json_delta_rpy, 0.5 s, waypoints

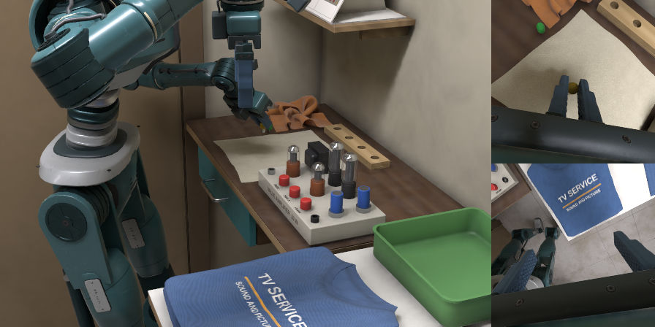R 330 -330 1209, 0 1 -100, 16 -99 -1, 110. L 300 356 888, 36 53 -76, 82 -57 -1, 14. Base. Camera 457 -1409 1567, -10 91 -41, 99 11 -1

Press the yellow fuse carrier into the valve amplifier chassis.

{"right": {"position": {"x": -0.1, "y": -0.1, "z": 0.0}}, "left": {"position": {"x": 25.5, "y": -148.3, "z": 24.0}, "rotation": {"roll": -0.3, "pitch": 0.4, "yaw": -25.7}, "grip": 0.00}, "base": {"forward": -0.1, "left": -0.1, "turn_left": 0.0}}
